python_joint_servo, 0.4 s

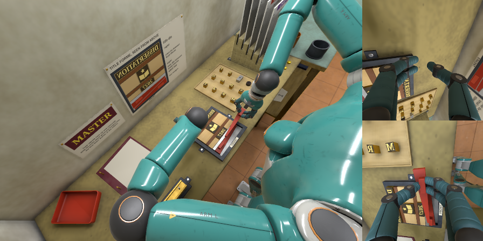R joints 120 54 -114 139 76 -60 -68, 322 -129 82, 16 -5 -99, -99 2 -17, 7, tips 0 -12 145, 12 11 146, -12 12 147. L joints 93 59 -86 121 -117 67 89, 475 111 94, 40 -11 -91, 92 1 40, 17, tips 0 18 145, 12 -16 147, -12 -17 147. Torso joints 470. Base. Camera 214 351 740, 39 -35 -85, -76 -64 -8
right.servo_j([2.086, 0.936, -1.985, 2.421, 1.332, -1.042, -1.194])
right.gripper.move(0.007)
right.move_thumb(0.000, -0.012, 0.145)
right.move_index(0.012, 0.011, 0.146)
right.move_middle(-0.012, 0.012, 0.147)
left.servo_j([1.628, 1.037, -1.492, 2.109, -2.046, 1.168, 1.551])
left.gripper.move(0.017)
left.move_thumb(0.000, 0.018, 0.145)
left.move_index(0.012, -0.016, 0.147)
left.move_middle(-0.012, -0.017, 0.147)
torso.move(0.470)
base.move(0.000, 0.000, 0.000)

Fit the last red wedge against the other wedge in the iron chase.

right.servo_j([2.082, 0.865, -1.944, 2.414, 1.438, -1.040, -1.205])
right.gripper.move(0.000)
right.move_thumb(0.000, 0.019, 0.125)
right.move_index(0.012, -0.013, 0.134)
right.move_middle(-0.012, -0.013, 0.134)
left.servo_j([1.629, 1.038, -1.492, 2.110, -2.046, 1.168, 1.551])
left.move_thumb(0.000, 0.018, 0.146)
left.move_index(0.012, -0.016, 0.146)
